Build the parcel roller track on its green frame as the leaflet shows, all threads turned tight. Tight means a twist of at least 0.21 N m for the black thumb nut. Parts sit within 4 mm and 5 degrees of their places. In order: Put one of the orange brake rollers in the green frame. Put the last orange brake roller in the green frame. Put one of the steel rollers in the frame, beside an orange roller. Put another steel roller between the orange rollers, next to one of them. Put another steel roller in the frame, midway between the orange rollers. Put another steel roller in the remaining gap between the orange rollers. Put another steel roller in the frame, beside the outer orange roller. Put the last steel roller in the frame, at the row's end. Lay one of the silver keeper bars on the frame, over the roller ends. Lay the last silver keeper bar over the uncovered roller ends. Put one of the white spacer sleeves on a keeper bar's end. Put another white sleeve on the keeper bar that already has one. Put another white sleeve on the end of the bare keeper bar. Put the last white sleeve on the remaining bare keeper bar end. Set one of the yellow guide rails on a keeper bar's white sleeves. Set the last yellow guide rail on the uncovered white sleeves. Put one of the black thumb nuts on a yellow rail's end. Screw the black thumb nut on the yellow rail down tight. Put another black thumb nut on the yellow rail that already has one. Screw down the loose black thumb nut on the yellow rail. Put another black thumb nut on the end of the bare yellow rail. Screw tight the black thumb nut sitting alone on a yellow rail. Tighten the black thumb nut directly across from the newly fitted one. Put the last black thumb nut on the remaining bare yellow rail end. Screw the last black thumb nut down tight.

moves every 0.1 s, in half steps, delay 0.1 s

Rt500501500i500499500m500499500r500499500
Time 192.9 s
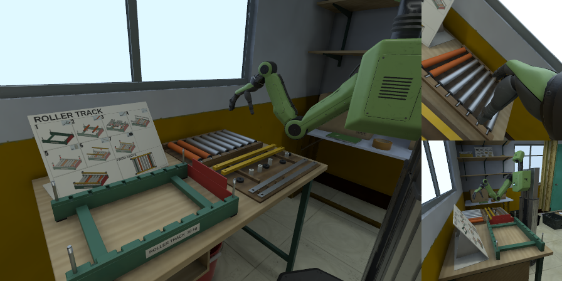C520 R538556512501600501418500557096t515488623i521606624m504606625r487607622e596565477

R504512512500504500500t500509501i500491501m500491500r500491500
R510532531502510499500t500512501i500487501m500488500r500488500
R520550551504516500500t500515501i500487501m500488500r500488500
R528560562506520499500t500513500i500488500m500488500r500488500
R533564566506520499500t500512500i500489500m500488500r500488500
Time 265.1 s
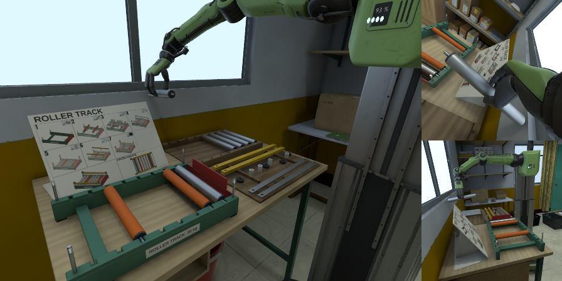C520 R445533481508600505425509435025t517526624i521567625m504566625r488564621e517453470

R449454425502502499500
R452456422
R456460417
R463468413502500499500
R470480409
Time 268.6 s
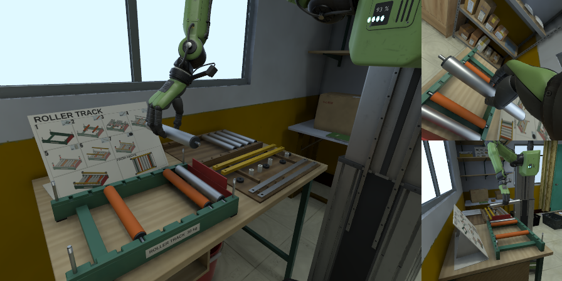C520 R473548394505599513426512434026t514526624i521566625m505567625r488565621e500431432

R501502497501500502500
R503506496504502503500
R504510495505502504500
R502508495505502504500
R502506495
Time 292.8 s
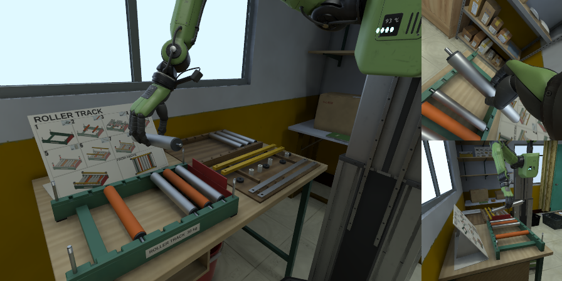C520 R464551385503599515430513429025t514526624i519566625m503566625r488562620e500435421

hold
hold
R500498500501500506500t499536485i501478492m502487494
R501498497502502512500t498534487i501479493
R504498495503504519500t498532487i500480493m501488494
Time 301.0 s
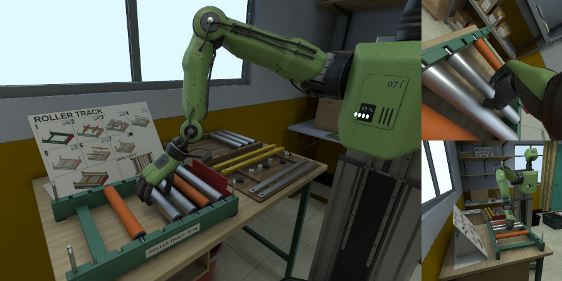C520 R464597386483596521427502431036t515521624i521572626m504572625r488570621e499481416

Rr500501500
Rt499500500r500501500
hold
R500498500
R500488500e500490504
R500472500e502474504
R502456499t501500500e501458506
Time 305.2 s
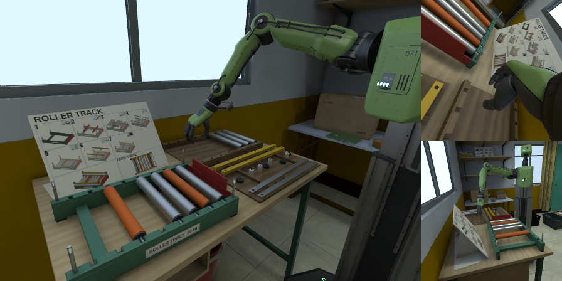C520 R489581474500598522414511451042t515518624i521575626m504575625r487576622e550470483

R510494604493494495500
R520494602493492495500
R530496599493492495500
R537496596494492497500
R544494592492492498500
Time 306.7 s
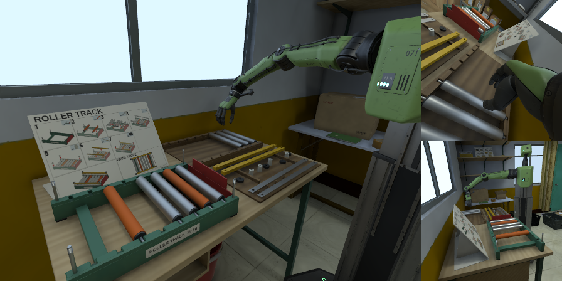C520 R524578536500600500426500433042t515518624i521575626m504575625r487576622e583494511

R499500498
hold
R500508500e500508500
R500522500e500522500
R500538500e500536500
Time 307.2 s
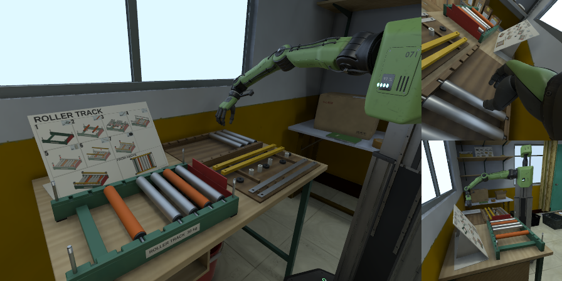C520 R524579536500600500426500433042t515518624i521575626m504575625r487576622e583495511

R500548500e500544500
R498556501e503546501
R498554501e503546501
R498546501e500544500
R498544501e500544500
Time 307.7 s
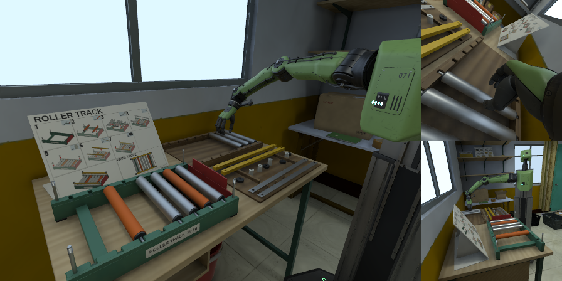C520 R524593536500600501425500434042t515518624i521575626m504575625r487576622e584506511

R498544501e500544500
R498542501e500544500
R498536501e497542499
R498522501e497530499
hold
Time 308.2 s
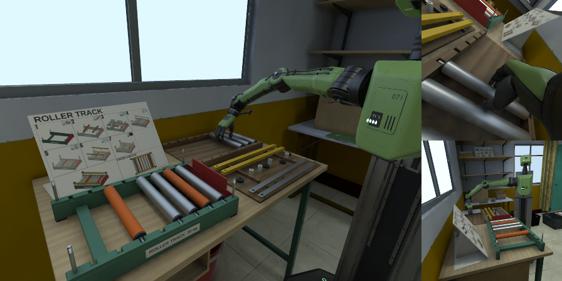C520 R524604536500600500426500433042t515518624i521575626m504575625r487576622e584519511

hold
hold
hold
hold
Rt500506500i500494500m500495500r500495500
hold
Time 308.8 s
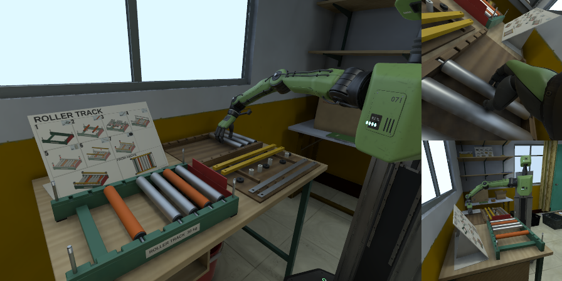C520 R524604536500600500426500433042t515518624i521575626m504575625r487576622e583520511

Rt500506500i500493500m500495500r500495500
Rt500505500i500493500m500495500r500495500
Rt500504500i500498500m500495500r500495500
Rt500503499i499496499m500499500r500493500
Rt501515496i499491497m500497498r500498499
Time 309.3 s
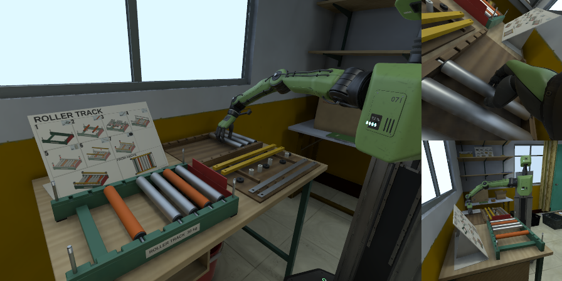C520 R524604536500600500426500433029t515524625i521568626m504568626r487567622e583520511

Rt502526491i499485495m500494497r500496499
Rt503530489i499483494m500493497r501495498
Rr501496499
Rt503529490i500482495m501492498
hold
Ri499482494
hold
hold
hold
R499498498
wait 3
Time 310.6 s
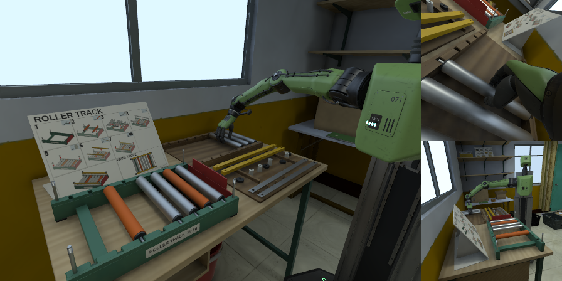C520 R524604536500600500426500433026t515526624i520567626m505567625r488568622e583520511

R500492500e500492500
R500478500e500478500
R502460499e500464500
R502446499e497456499
R501438497e497452499
R501442497e497454499
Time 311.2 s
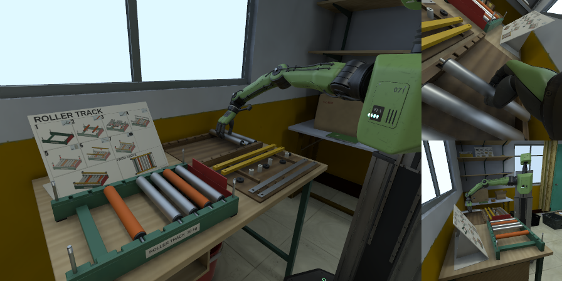C520 R524597536500600500426500433026t516526624i520567626m504567625r488567622e583513511

R501450497e499456498
R502454499e500456500
R504458498e500458500
R503470496e503466501
Rt501529489i500482494r500496499e503484501
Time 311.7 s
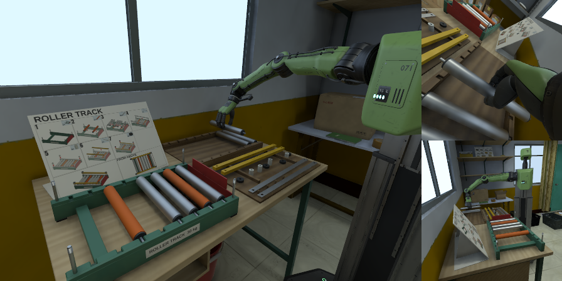C520 R524583536500600499426500433026t516526624i520567626m504567625r488567622e583501511

hold
hold
hold
hold
R479496482500504500500
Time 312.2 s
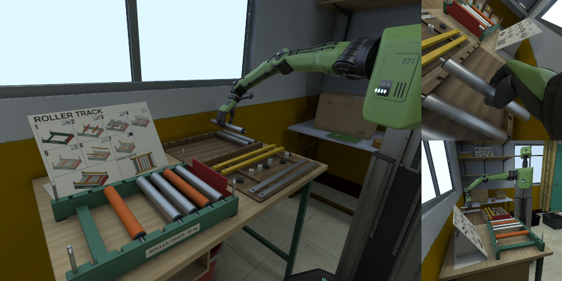C520 R524582536500600500426500433026t516526624i521567626m504567625r488567622e583498511

R456498464502508499500
R438498447502510499500
R431498435502512499500
R432498427503514501500
R436496423501514502500
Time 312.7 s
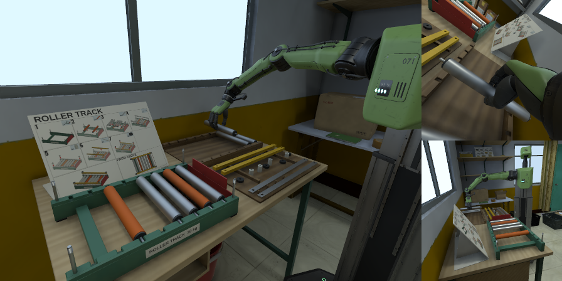C520 R512583525501600501421501439026t516526624i521567626m504567625r488567622e578494509

R442492420499514503500t500529490i500482494m500492497
R446490415499514503500
R450488411500516504500
R456486408500516504500
R463484409498516505500
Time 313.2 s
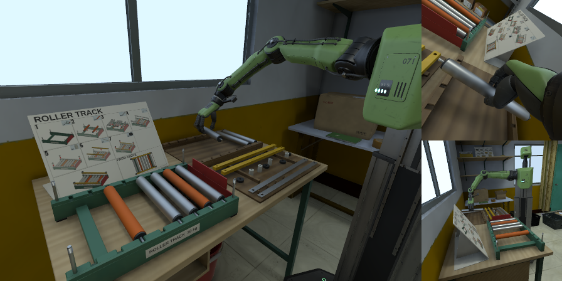C520 R496581503500600501413500451026t516526624i522567626m504567625r488567622e570486504

R471482407498516505500
R478480403498516508500
R485478404498516508500
R492476409495514507500
R499476417495514507500
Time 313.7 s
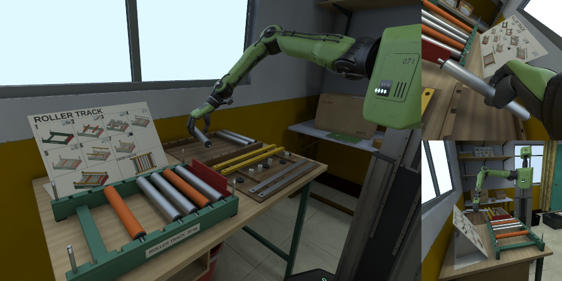C520 R489577477495600501407495465026t515526624i522566626m504567625r488567622e563477497

R504478435497512506500
R505482454498508505500
R506490477
R503498494498500501500
R500498500
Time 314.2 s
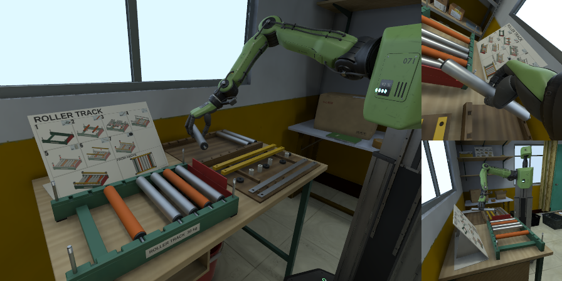C520 R489573461490599499404490474026t515526624i522566626m504567625r488567622e559471491

hold
B500500501
B503500509
B509500523
B516501540
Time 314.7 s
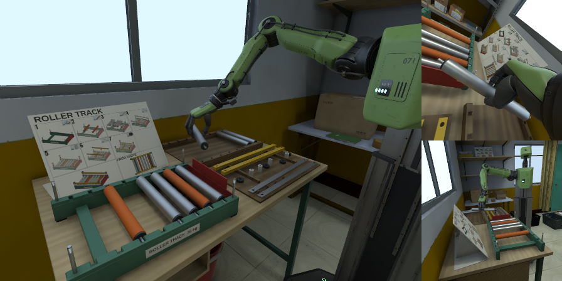C520 R489572460490599498404490473026t515526624i522566626m504567625r488567622e558471491

R494502494 B521501554
R494500492 B525502564
B528502570
B529502572
R501500497 B527502569
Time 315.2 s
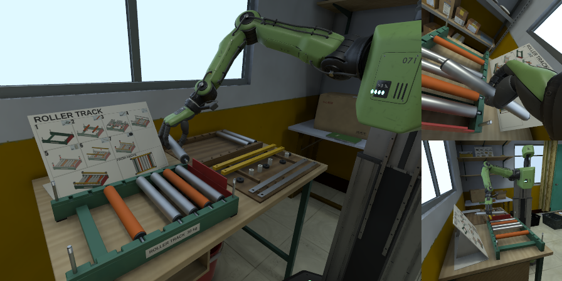C520 R468572424490599496412490454026t515526624i522566626m504567625r488567622e530471468

B524502563
B521501552
Ri499484495r500495498 B516501538
B509501523
R503498505
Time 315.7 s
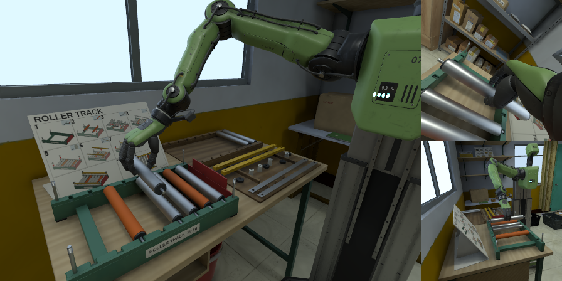C520 R454573381491600495423490437026t515526624i522566626m504567625r488567622e506471437

hold
hold
hold
hold
hold
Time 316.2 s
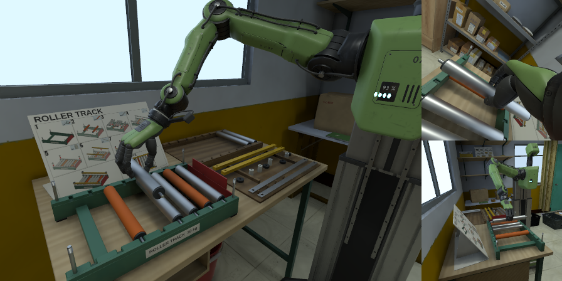C520 R454572379491599494424490436026t515526624i522566626m504567625r487567621e505471436

hold
R502494499 B500500500
R502492495
R502494495499500498500
R501496497
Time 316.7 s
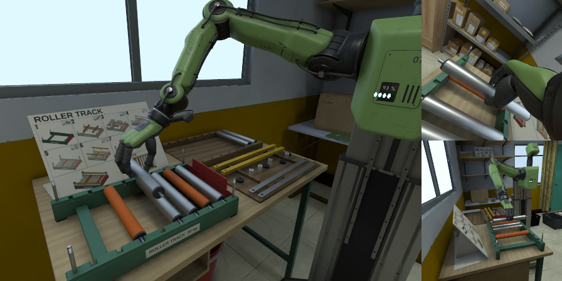C520 R454572379491599494424489436026t515526624i522566626m504567625r487567621e505471436

Rr500496499
hold
R500498500
R500506500e500508500
R502520499e500522500
R501536497e497534495
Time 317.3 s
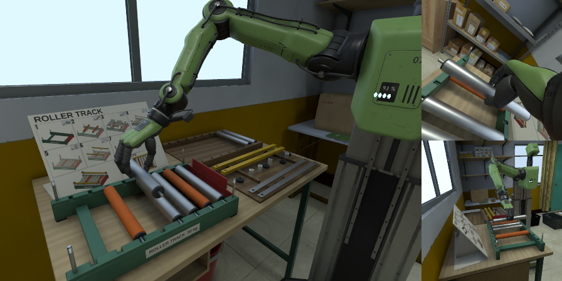C520 R454572378492599494424490436026t515526624i522566626m504567625r487567621e505472436

R499548498e497542490
R499554498e496544488
R499550498e498542492
R499546498e498542496
R499544498e499542498
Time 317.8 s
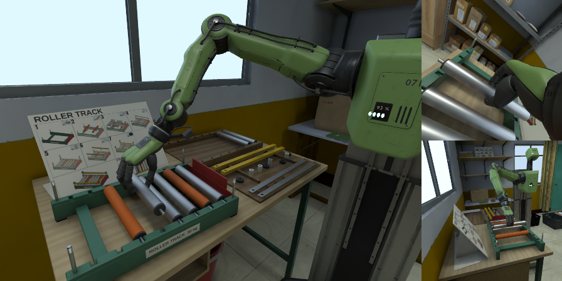C520 R454585379492600495424491436026t515526624i522566626m504567625r487567621e505483434

R499544498e500542500
R499540498e502544504
R499528498e505540509
R501512497e503520505
Re500504500
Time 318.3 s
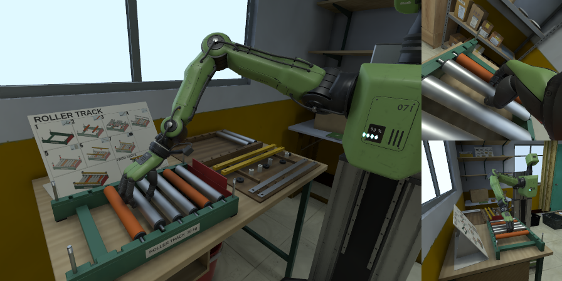C520 R454596378492599494424490436026t515526624i522566626m504567625r487567621e505495435

hold
hold
hold
R500502500t501524492i499487496m500494498r501497499
Rt500509498i500495499m500498499r500499500
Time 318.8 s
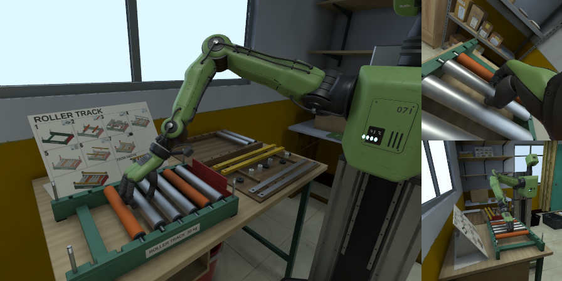C520 R454596378492599494424490436026t515526624i522566626m504567625r487567621e505495436

Rt500499500i500501500m500501500r500501500
Rt500498500i500502500m500502500r500502500
Rt500498500i500503500m500504500r500503500
Rt500497500i500504500m500505500r500504500
R499500498500500500500t500497500i500504500m500507501
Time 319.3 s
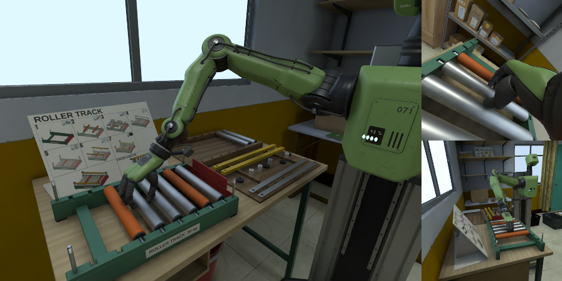C520 R454596378492599494424490436031t516523625i522569626m504568625r487569621e505495435

Rm500507501r500502500
R500502500t499498500m500508501
Ri499500500m500508501r500501500
hold
Rm500507501
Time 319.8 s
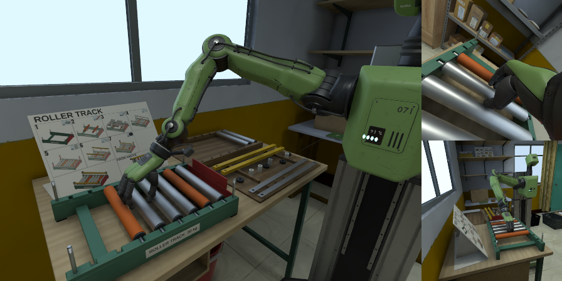C520 R454596378491599494424489436036t515522624i521573626m504571625r487572621e505495436

Rm500507501
hold
Rm499507502
hold
hold
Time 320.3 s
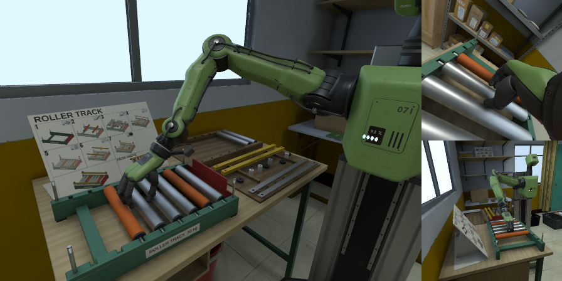C520 R454596378491599494424489436037t515522624i521573626m504573625r487573621e505495436

hold
Rm500505501
R499498498e499494498
R499482498e499478498
R500464500e500464500
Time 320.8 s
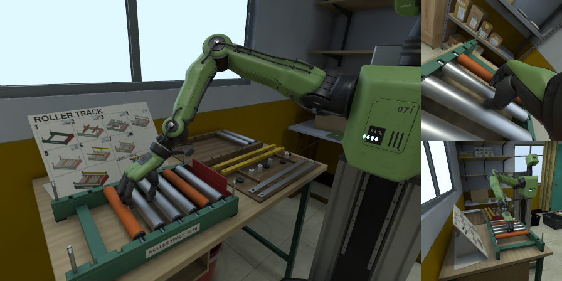C520 R454595378491599493424489436038t515521624i521573626m504575626r487573621e505495436

R501450502t500501500m500498500e502456504
R503442501m500494499e503456510
R503446501e504456507
R501454502e501456502
R501456502e499456498
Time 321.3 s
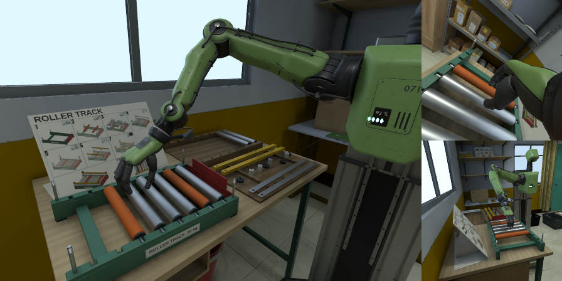C520 R454583378491599492425488436037t515521624i521573626m504574625r487573621e506483437

R503462501m500499500e496456493
R503476501e496470493
hold
hold
hold
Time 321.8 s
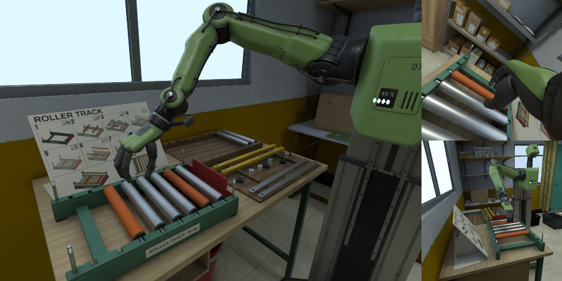C520 R454575378492599494424490436036t515521624i521573626m504572625r487573621e505474436

hold
hold
B498500496
B493500485
B485500470
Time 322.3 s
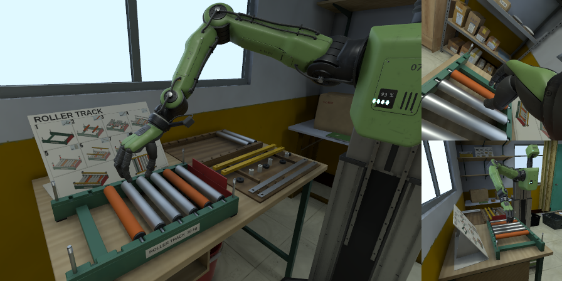C520 R454575380492599494424490436036t515521624i521573626m504572625r487573621e505474436

R503498505 B477501455
B471501442
R506498506 B468502435
B466502431
B466502432
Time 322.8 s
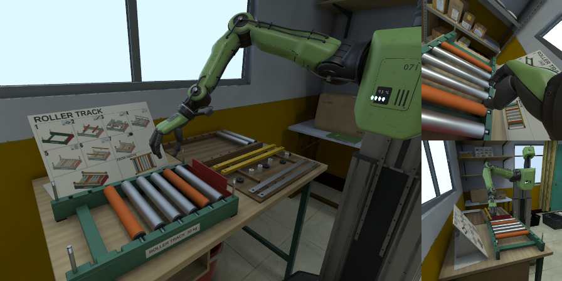C520 R469576422491599496412490453036t515521624i521573626m504572625r487573621e527475464

B468502436
B472502443
B477501455
B484501471
R494500494 B492500486
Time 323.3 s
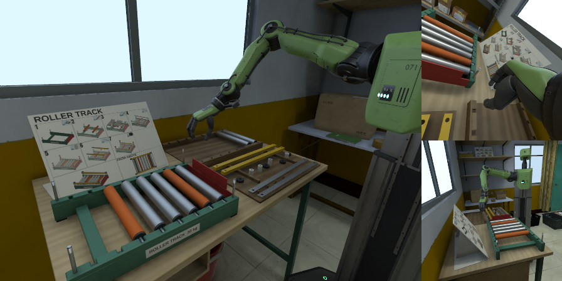C520 R493575463490599497404489472036t515521624i521573626m504572625r487573621e561475493

hold
hold
hold
hold
R500506525501496497500t500499500i500501500m500501500r500501500
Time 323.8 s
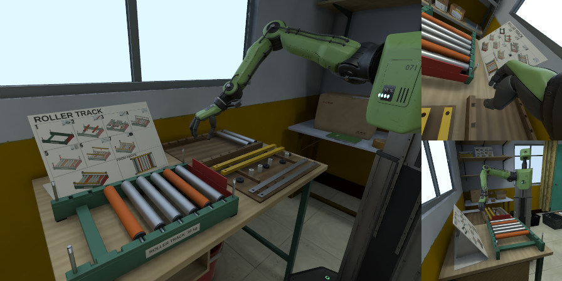C520 R494575464490599498404490474036t515521624i521573626m504572625r487573621e565474495

R494514548503492496500t500497500i500503500m500503500r500503500
R493520572503488494500
R498520585503486494500
R508520591503486494500
R514518590503486494500
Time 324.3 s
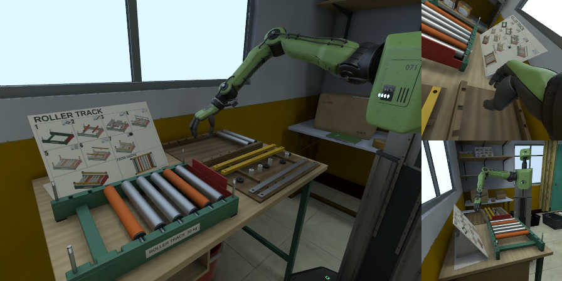C520 R494579481495600500407495464042t515518624i521575626m504575625r487576622e568480500

R518516590503486494500
R525514589503486494500
R531512588502486495500
R537508587503486496500
R542508584501486497500
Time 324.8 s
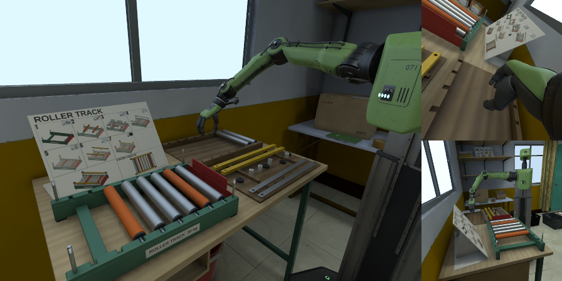C520 R501583506500600501412500452042t515518624i521575626m504575625r487576622e574488506

R549506583501486497500
R553504578501488497500
R558500576501488497500
R563498571501488497500
R566496569502488499500
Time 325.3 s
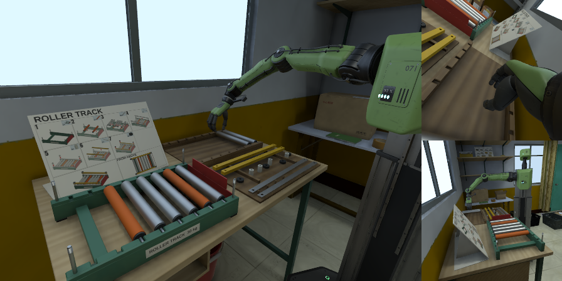C520 R515584528501600501419502441042t515518624i521575626m504575625r487576622e582496511

R568494564502488499500
R567494557499488498500
R558494546499492498500
R546494535500494500500
R527494517
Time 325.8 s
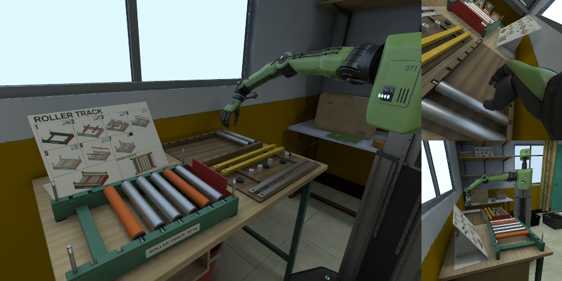C520 R532583544501600501425502433042t515518624i521575626m504575625r487576622e589502514

hold
hold
hold
hold
R500500500
R500508500e500510500
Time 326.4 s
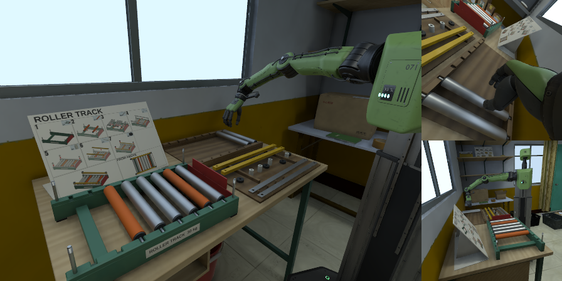C520 R534582545501600501426502433042t515518624i521575626m504575625r487576622e590502514

R500524500e500526500
R500540500e500538500
R500550500e503544501
R500554500e503546501
R500550500e500544500
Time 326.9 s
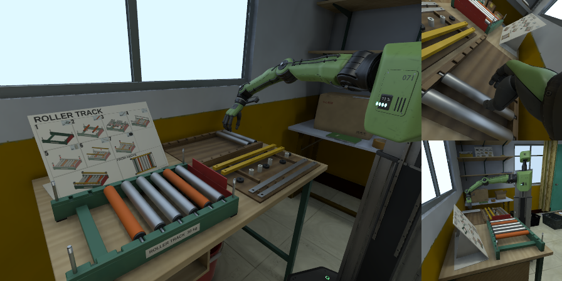C520 R534591545501600501426502433042t515518624i521575626m504575625r487576622e590510514

R500544500e500544500
R498542501e500544500
R498536501e497542499
R498522501e497532499
hold
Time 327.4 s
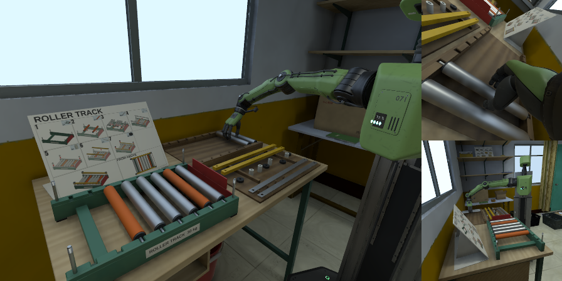C520 R534603545501600501426502433042t515518624i521575626m504575625r487576622e590522514

hold
hold
hold
hold
Rt500506500i500494500m500495500r500495500
hold
